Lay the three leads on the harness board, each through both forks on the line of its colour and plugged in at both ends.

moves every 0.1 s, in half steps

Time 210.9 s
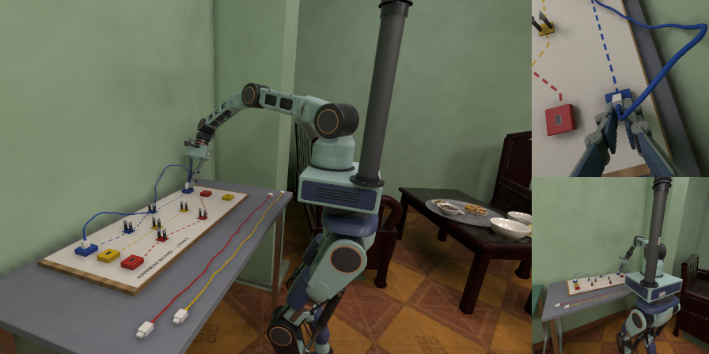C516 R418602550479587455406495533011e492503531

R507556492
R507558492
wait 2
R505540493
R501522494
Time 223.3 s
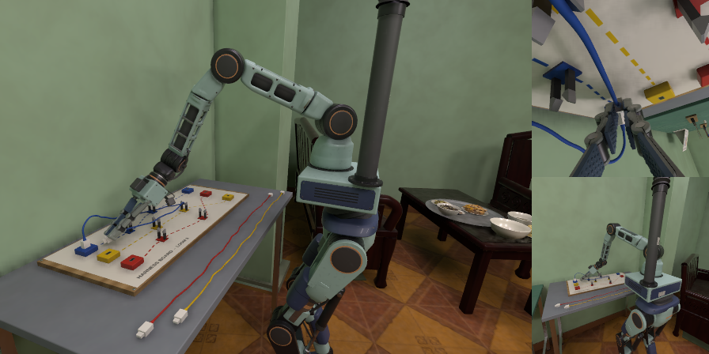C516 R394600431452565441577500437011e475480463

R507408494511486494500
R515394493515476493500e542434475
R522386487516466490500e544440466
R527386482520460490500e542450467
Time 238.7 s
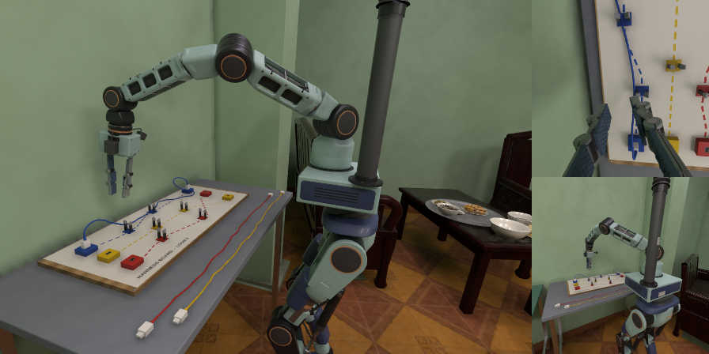C516 R389579452487599503598513485032e480482438

R476534425495538495500
R482526445497530497500
R487518460498520498500
R493510477498510500500
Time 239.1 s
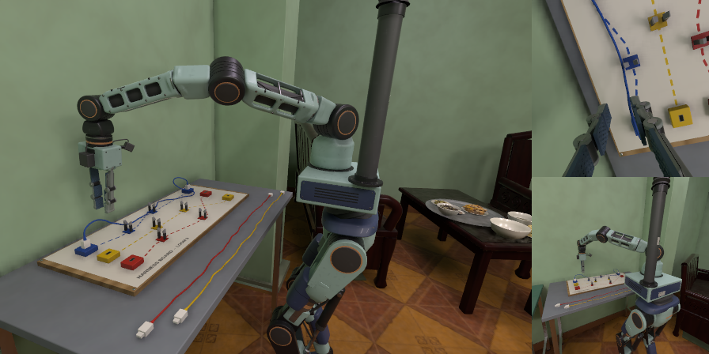C516 R385585439492600504592509463032e476494436

hold
R500500500498500500500
hold
hold
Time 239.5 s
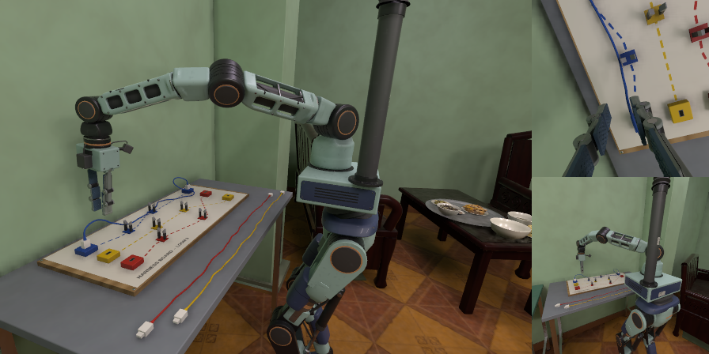C516 R385585438492600503592509462032e476495436

hold
R500500502
R498500502
hold
hold
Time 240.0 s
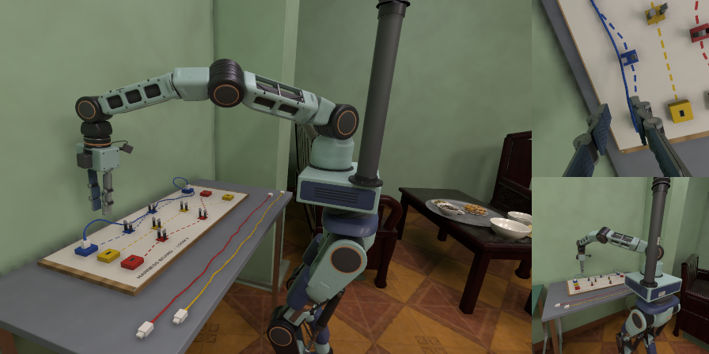C516 R384585438492600503592509462032e476495436

hold
R508512500
R515528501
R514538499
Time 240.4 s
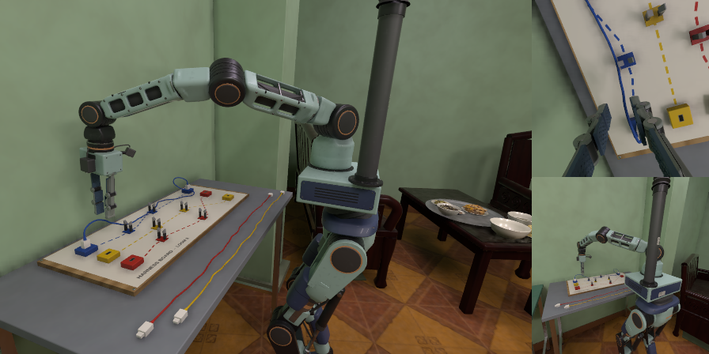C516 R386589438492600503592509462032e477495435

R510542500
R505536503
R500524502
R498510500
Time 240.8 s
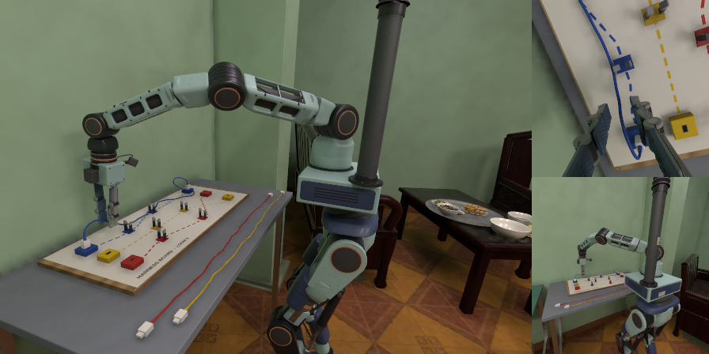C516 R387595438492600503592509462032e476497434

hold
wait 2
R500500500500502500468
hold
R500500500500500500500
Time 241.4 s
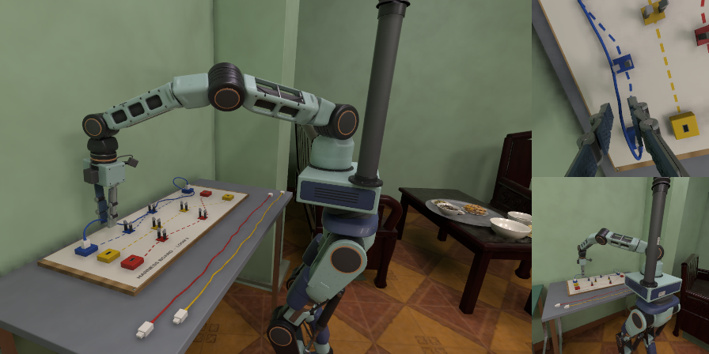C516 R387596438492600503592509461020e476497434

hold
hold
hold
hold
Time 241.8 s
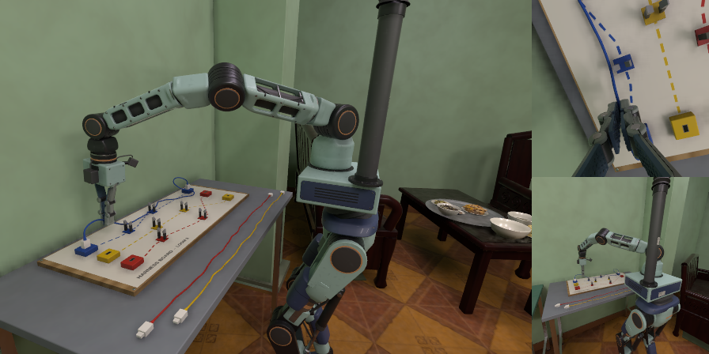C516 R387596438492600503592509461003e476497434

hold
R500488500
R502466500
R511458504500502500500
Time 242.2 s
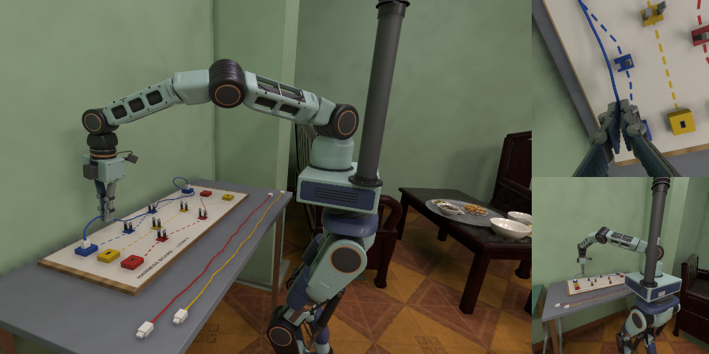C516 R387593438491600503592509461003e477495434

R527468511500504500500
R531496512500504500500
R521522510
R508540509502502498500e496522493
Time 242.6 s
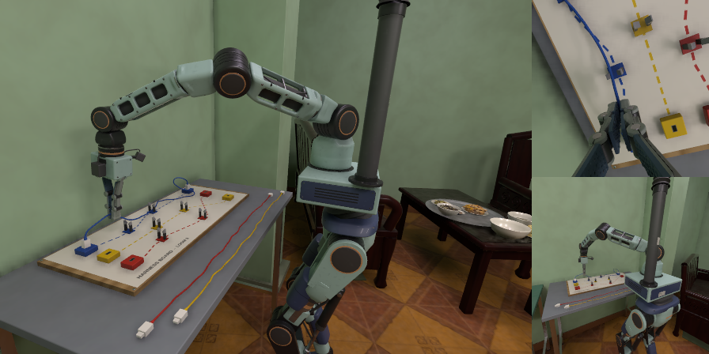C516 R392592440491600503591509459003e480489432

R503546505e493530495
R500548502e494528499
R500546502e494526499
R498542500
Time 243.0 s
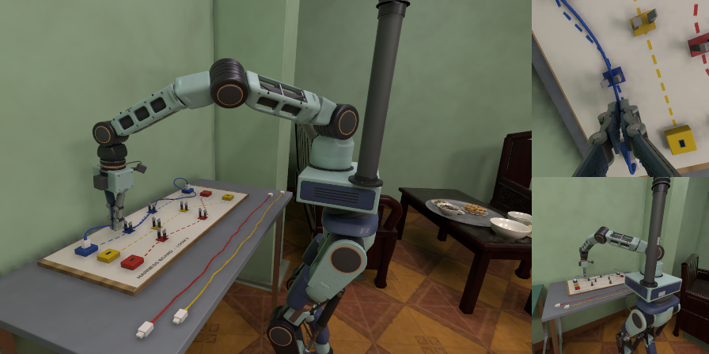C516 R392602440492600503591508459003e478495431

R500538498
R500530498
R498524498
R498518500
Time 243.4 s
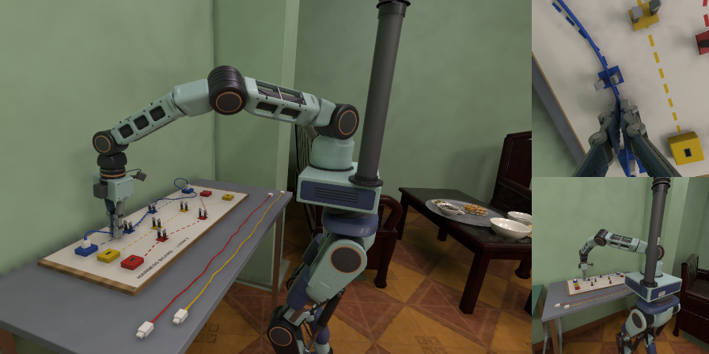C516 R392607439492600503591509459003e477499431

hold
hold
hold
R500500500
hold
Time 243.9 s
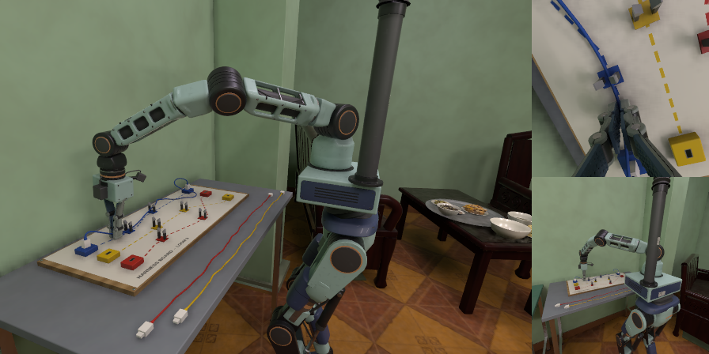C516 R392607439492600503591509458003e477500431

R500502502500500500500
hold
hold
hold
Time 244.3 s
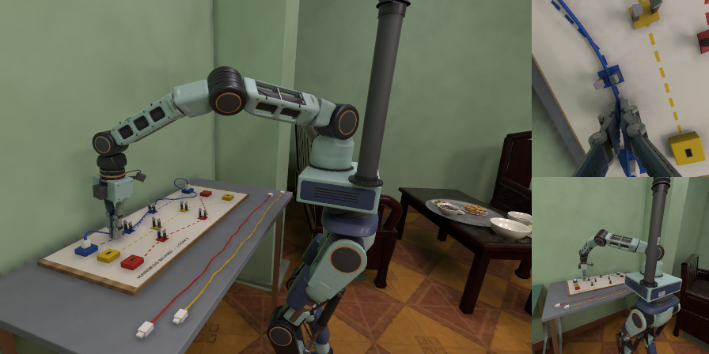C516 R392607439492600503591509459003e477500431

R500502502500500500519
hold
hold
hold
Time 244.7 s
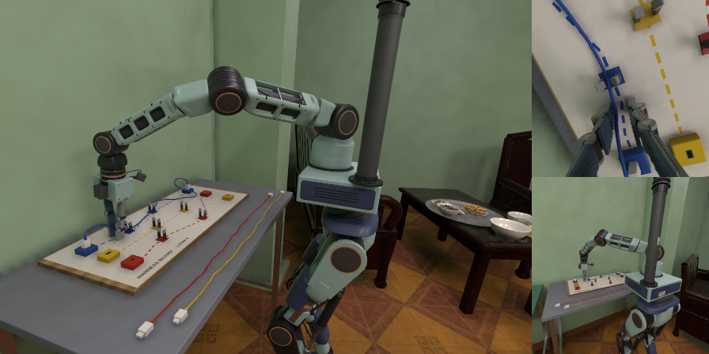C516 R392607439492600503591509458022e477500431

hold
hold
R502486498500500500506
R502466500
R502442502
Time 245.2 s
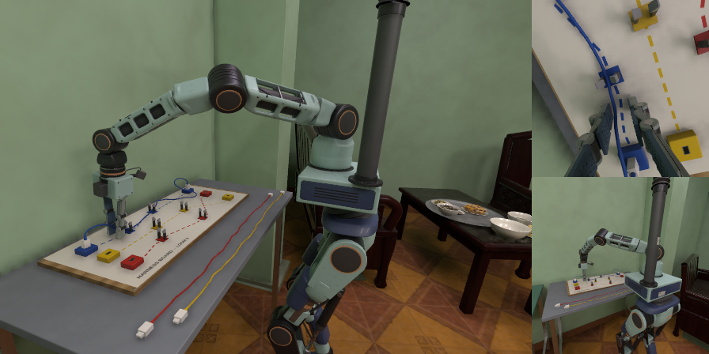C516 R392604439492600503591509459028e478497431

R508428498496500501500
R527416482486498503500
R550418465477496507500
R569442440471496508500
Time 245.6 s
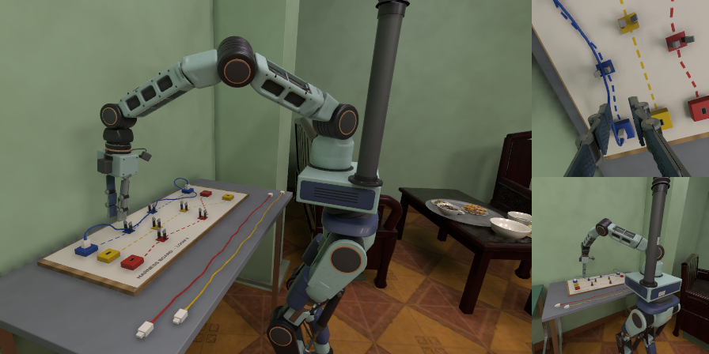C516 R398587435488599493591508459028e485479431

R579472422469494509500e556410504
R583488411469494507500
R585492410469494507500
R585492408469494507500
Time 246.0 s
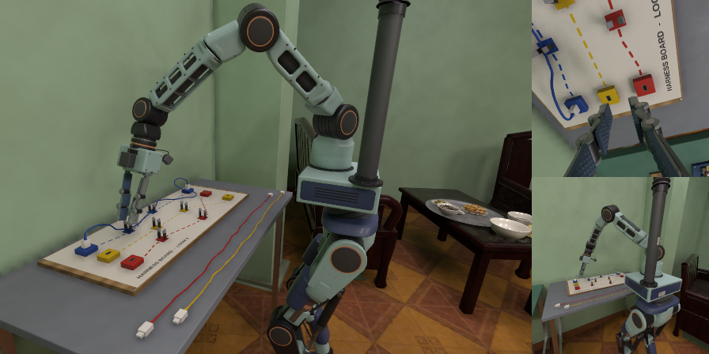C516 R413582420483595472592505461028e496461434

R585492410469494509500
R585492408469494509500e524460534
R583494411469494507500e516474525
R584498406467492507500e508486517
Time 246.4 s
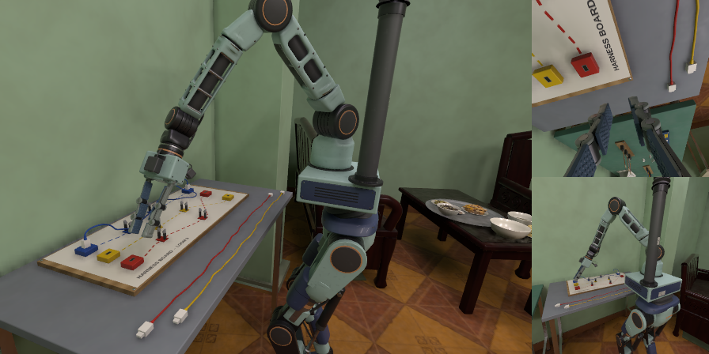C516 R434580397478582448593503464028e502452441

R580506407467492507500e498502502
R568524408467494507500e479528478
R554544409469494509500
R524560431475496507500
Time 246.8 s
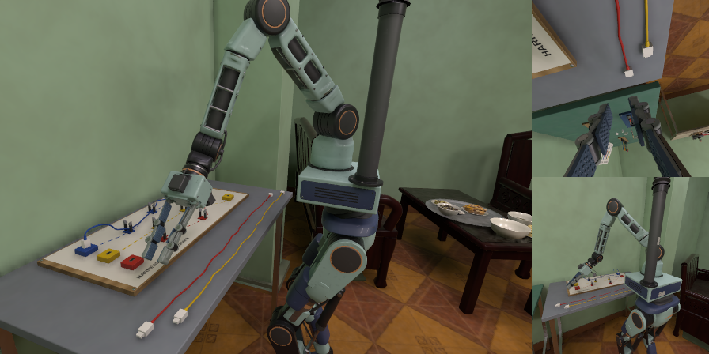C516 R449585377476566429595500468028e499457437

R503568454483496506500
R492560471489498504500
R492544479492498502500
R496522489
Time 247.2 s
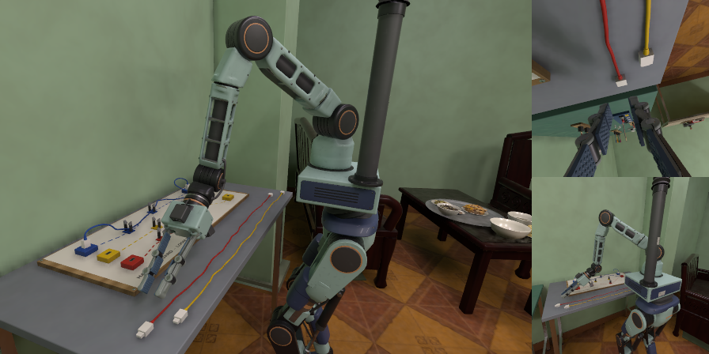C516 R449597370475558423595500469028e490471431

R498508498498500500500
hold
hold
R500510490
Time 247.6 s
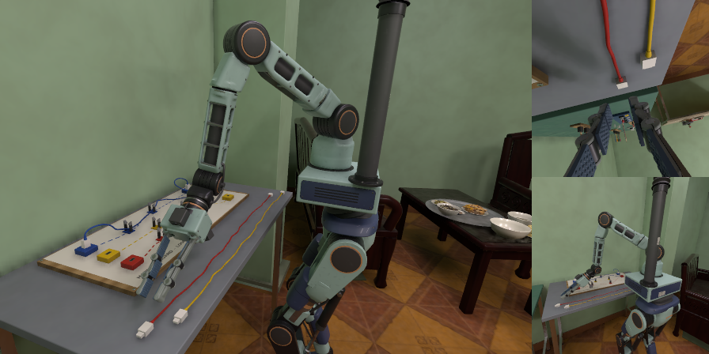C516 R449598369475557422595500469028e489473431

R502520479
R504530472500502500500
R501532475
R500532482
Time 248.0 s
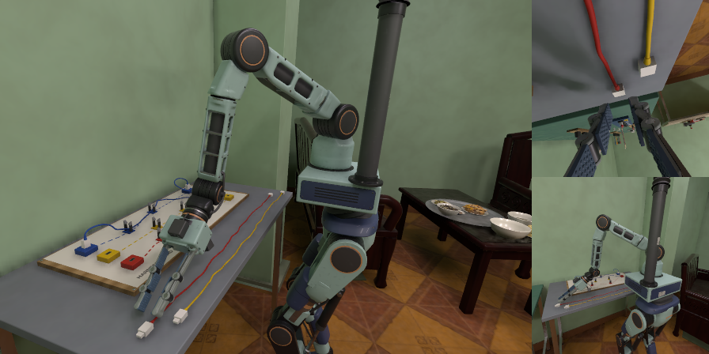C516 R449604364474557422595500469028e488478427

R499528488
R498520492
R499514496
hold
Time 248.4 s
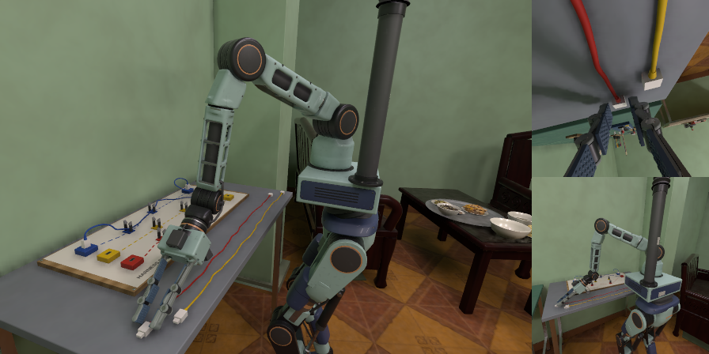C516 R449608362474557422595500468028e486482426

R500502500
hold
hold
R500502500500502500472
hold
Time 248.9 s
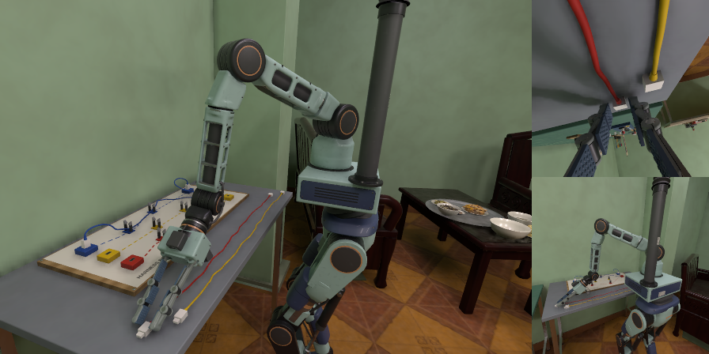C516 R449609362474557422595500468026e486483425

hold
hold
hold
hold
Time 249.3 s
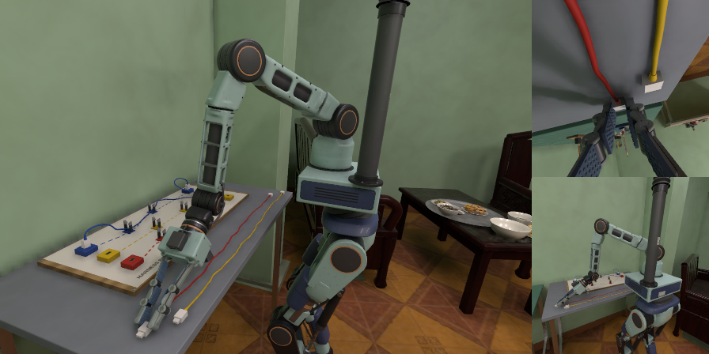C516 R449609362474557422595500468017e486483425

hold
hold
R500490500502498502500
R500468500507494503500e520464498
R499448504513490505500
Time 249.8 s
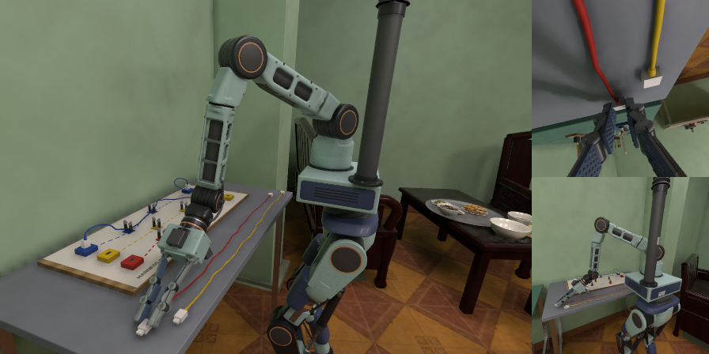C516 R449606362474559423595502469017e488480425

R496436511522484510500
R492440518530478514500
R485456526534474515500
R480472531534472517500
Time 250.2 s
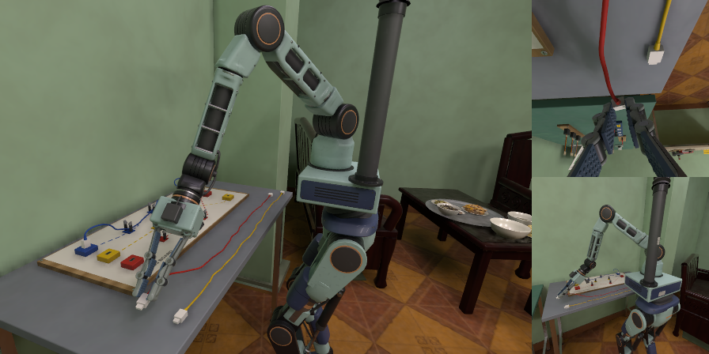C516 R447594366479571433598515486017e497464428

R478480533536472517500
R480484533536472517500
R479486535537472519500e533482483
R479488535537472519500
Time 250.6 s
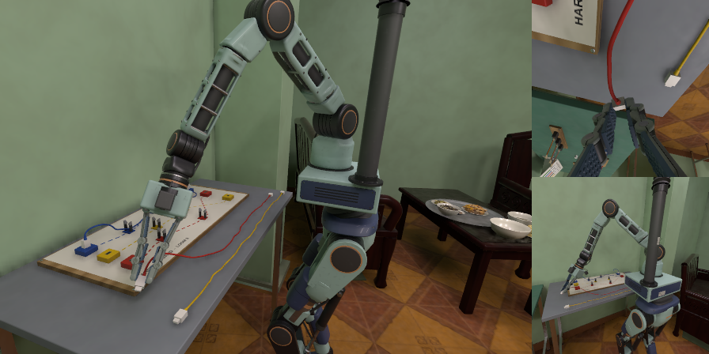C516 R443590373481584450595529513017e503459428

R482488532536472517500
R480486533536472517500
R480488533536472517500
R480488533537472519500
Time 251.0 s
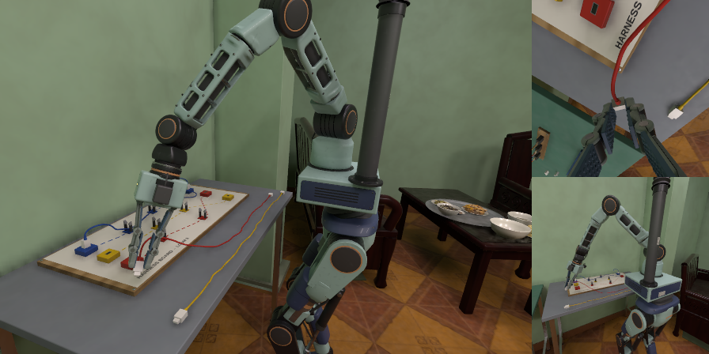C516 R439588381479593469585533541017e511458420

R481488535537472519500
R481488535538472516500
R481488535538472516500
R480488533537472519500
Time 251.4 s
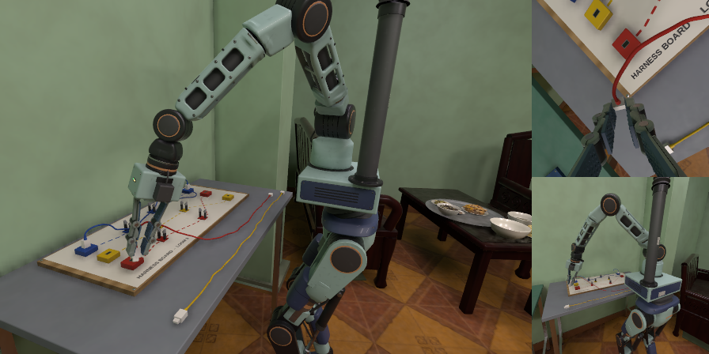C516 R434585388470595490569528567017e520461410

R481492535537472519500
R479494535537472519500
R479496535538472516500
R477504538536474517500
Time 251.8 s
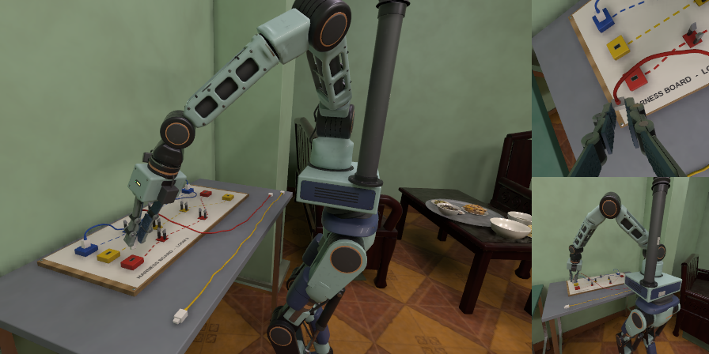C516 R430584396458590508549515586017e527466402

R475520538534474517500
R477536538528478515500
R482548530521486510500
R488548521511492506500
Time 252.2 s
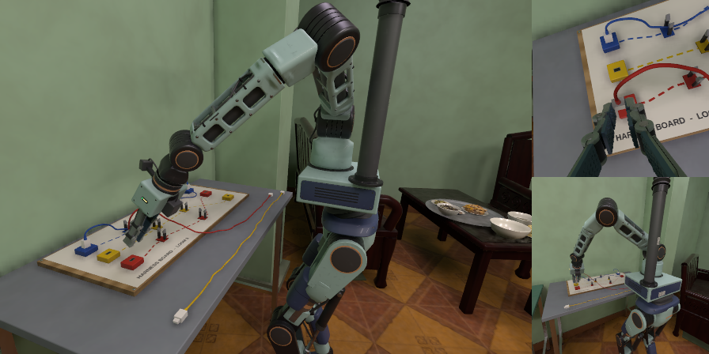C516 R425591404447583518534501594017e529476394

R494538509
R499524504
hold
R502502498500500500500
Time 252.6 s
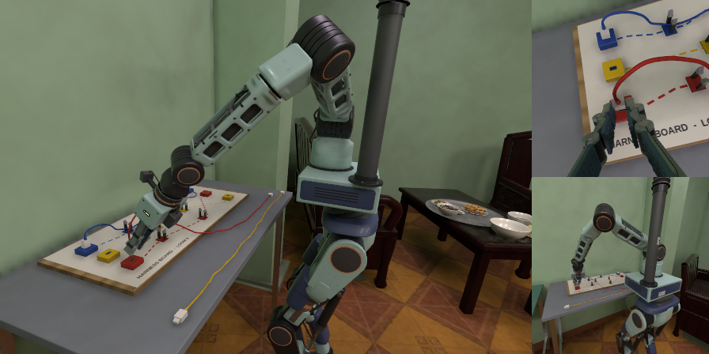C516 R424597405446582519533500595017e527480393

hold
hold
hold
R500508502500498502500
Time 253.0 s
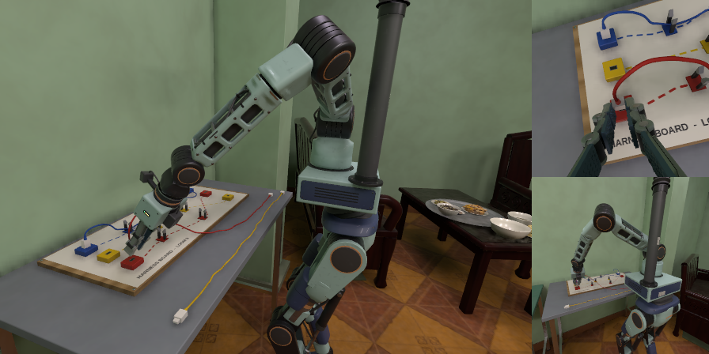C516 R424597405445582519532500595017e527480393

R500516502499496504500
R500516502
R500510500
R500508500
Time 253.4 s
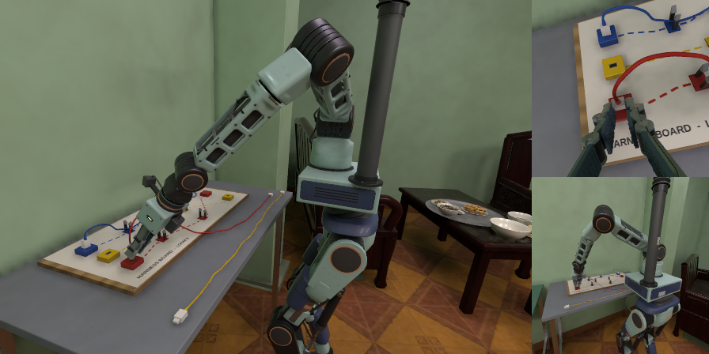C516 R424600405444581518531501595017e527481393

R500510500
R500512500
R500516500
R502522502
